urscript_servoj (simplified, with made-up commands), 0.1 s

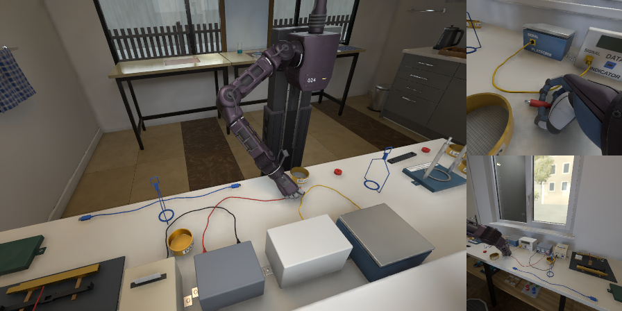R joints 47 64 -96 90 137 -3 -28, 434 -222 -2, -6 52 -85, 99 12 -1, 2, tips 14 26 90, 21 45 92, 5 36 57, -8 34 51, -17 33 47. Torso joints 731. Base. Camera 946 -598 616, -79 19 -58, 26 97 -4
servoj([0.8243, 1.1083, -1.6675, 1.5778, 2.3877, -0.0522, -0.4957])
rq_move(250)
set_thumb([0.014, 0.026, 0.090])
set_index([0.021, 0.045, 0.092])
set_middle([0.005, 0.036, 0.057])
set_ring([-0.008, 0.034, 0.051])
set_little([-0.017, 0.033, 0.047])
set_torso([0.731])
set_base([0.000, 0.000, 0.0000])

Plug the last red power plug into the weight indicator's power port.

servoj([0.8034, 1.1060, -1.6410, 1.5726, 2.3107, -0.0597, -0.4278])
rq_move(255)
set_thumb([0.015, 0.035, 0.086])
set_index([0.017, 0.037, 0.087])
set_middle([0.005, 0.036, 0.055])
set_ring([-0.008, 0.034, 0.050])
set_little([-0.017, 0.033, 0.045])
